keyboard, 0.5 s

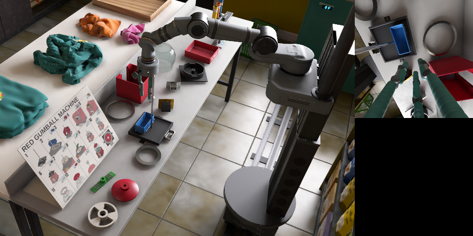R -54 1212 1472, 0 100 0, -100 0 -7, 34. Base. Camera 1362, 5 68 73, 100 -8 0

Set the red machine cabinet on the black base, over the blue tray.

> a18 r16 w28 i2 q38 j1
